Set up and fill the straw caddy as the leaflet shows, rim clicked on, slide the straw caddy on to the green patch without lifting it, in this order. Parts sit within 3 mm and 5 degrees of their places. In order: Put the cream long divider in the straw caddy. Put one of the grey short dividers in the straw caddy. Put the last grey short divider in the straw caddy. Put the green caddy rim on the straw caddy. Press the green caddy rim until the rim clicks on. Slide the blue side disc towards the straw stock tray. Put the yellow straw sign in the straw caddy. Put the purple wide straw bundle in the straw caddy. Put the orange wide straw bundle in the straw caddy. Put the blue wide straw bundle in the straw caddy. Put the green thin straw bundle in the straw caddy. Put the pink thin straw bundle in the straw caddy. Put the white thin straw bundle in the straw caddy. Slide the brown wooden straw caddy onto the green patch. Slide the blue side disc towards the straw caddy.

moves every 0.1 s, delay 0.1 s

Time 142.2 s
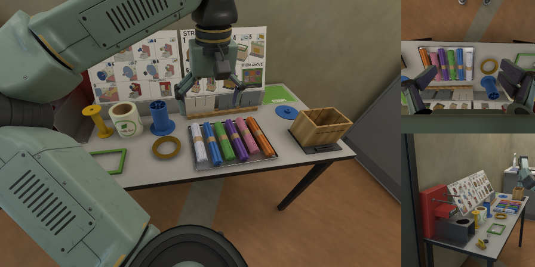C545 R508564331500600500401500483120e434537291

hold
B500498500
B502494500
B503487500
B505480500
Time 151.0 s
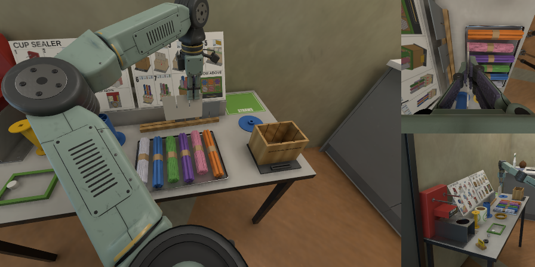C545 R498583377499600500519500402002e445541307

R556490485
R555492486
R556494487499501500500e531504522
R556496488e534507524
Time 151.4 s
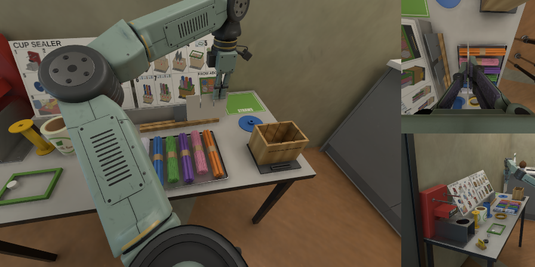C545 R521579371497600500518500402002e456538313

R557497489
R556496489500500501500
R556496488
R555496488
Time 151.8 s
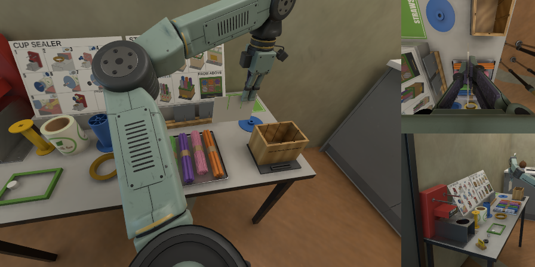C545 R544578366496600499518500402002e472539322

R555497489501501500500
R555496489
R554498489500501500500
R551501489
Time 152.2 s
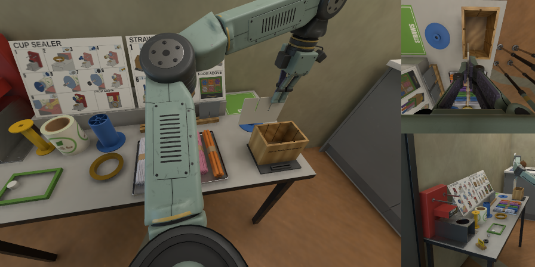C545 R567576361495600499517500401002e491538325

R545505490
R531510494501500500500
R519514496
R507511499
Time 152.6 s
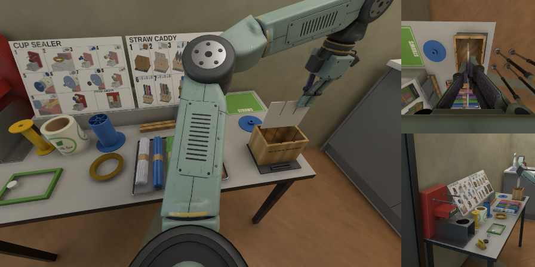C545 R586578357495600499516500401002e507539326

hold
R500500500
hold
R500500500
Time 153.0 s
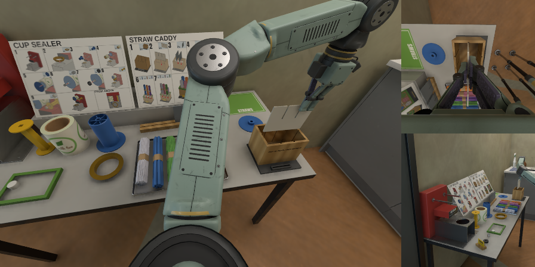C545 R588581357495600500516500401002e508540326

R499502500
R500505499499501501500
R500507499
R501507500
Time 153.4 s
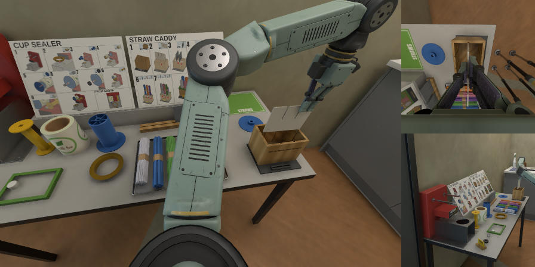C545 R588582356495600499516500401002e508541327

R501504500500500499500
R501502500501500498500
R500501500501500497500
R498502500501500496500
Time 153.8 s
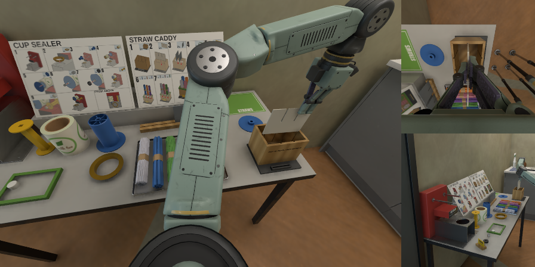C545 R588584356495600499515500401002e508542327

R498505500
R499510500500500497500
R500519500
R500527500
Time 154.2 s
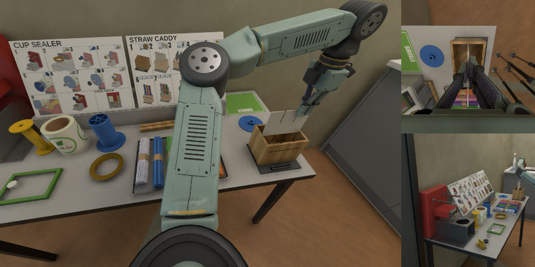C545 R587586356498600500515500401002e504542328

R500532500
R500533500
R500533500
R500532500
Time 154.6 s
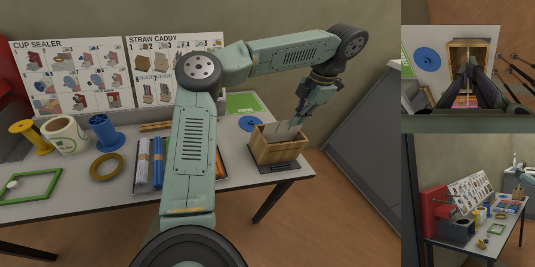C545 R587598356499600500515500401002e501547330

R500526500
R500518500
R500512500
R500509500
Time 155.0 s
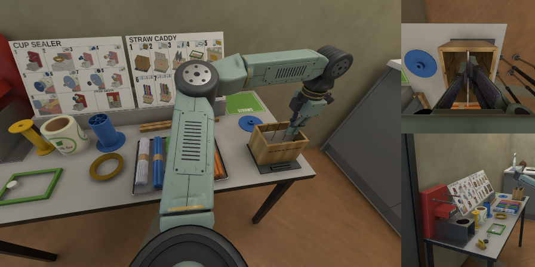C545 R586609356500600500515500401002e500552332

R500505500
R500502500
hold
hold
R500500500500500500510
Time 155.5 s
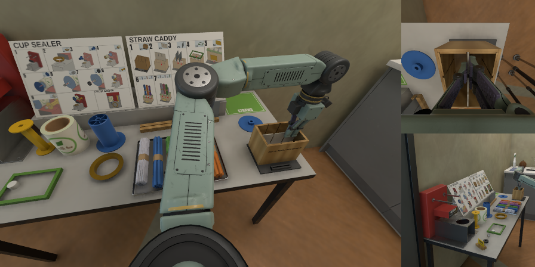C545 R586612356499600500515500401002e500553333

R500500500500500500507
hold
hold
hold
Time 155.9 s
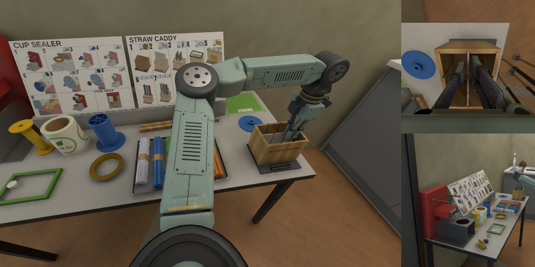C545 R586612356499600500515500401013e500553333

hold
R499488501
R495476504500500500511
R481474514
R466482526500499500500
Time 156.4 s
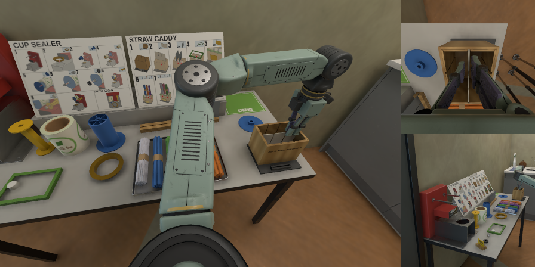C545 R586607357500600500515500401013e499551332

R457489534
R455494534500499500500
R455498534500499500500
R454499535500499500500
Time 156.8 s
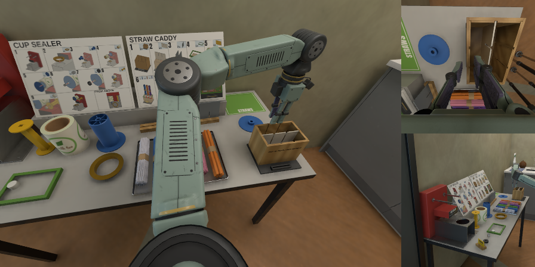C545 R570601369500600500516500401024e489550331

R455499535500499500500
R454499535
R455499534
R455499535501499501500
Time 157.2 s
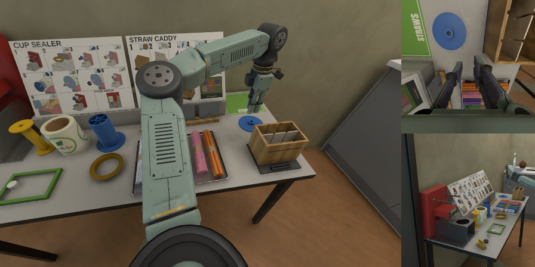C545 R551601383500600499518499402024e480552330

R456499534
R456500534500498500500
R458502532
R463504529
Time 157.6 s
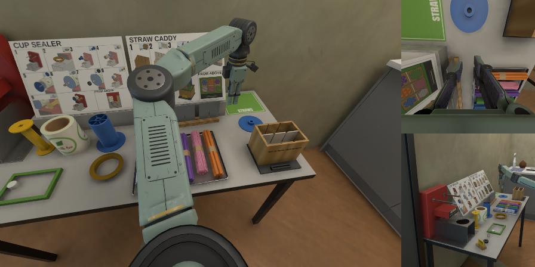C545 R532600398500600499519499402024e475554329

R471507522
R481509515501499501500
R490507508
hold
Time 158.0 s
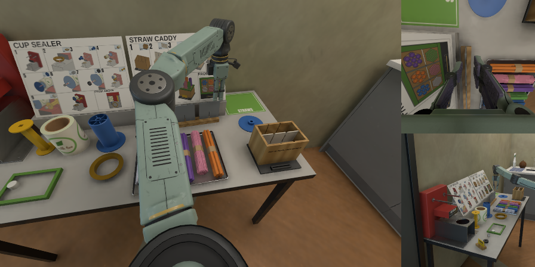C545 R520603407501600499520499402024e475557330

hold
hold
R500508500500500500490
R500515500
